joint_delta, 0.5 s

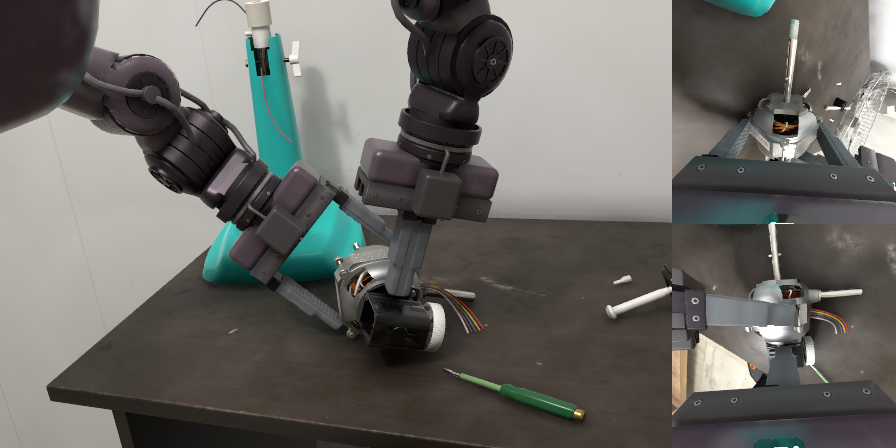R joints 83 5 -123 48 -51 33 115, 561 -28 825, -14 29 -95, 46 -83 -32, 0. L joints 65 23 -102 55 -26 27 152, 597 22 804, 14 -72 -68, 34 -61 71, 89. Torso joints 777. Camera -6 -212 1127, 85 36 -37, 34 -93 -11

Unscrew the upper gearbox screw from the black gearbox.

R512505517528485490508500 L497487494487494493503490 T498
